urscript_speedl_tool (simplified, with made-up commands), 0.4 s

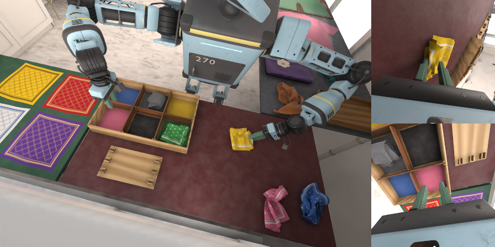R -259 580 433, 1 100 -1, -22 -1 -97, 30. L 418 763 382, -74 68 -2, -68 -74 0, 25. Base. Camera 793, 7 86 51, 100 -9 0

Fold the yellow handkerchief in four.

right: speedl(in_tool([0.000, 0.000, 0.000, 0.00, 0.00, 0.00]), a=5)
right: rq_move(186)
left: speedl(in_tool([0.000, -0.009, -0.009, 0.00, 0.00, 0.00]), a=5)
left: rq_move(197)
set_base([0.000, 0.000, 0.000])
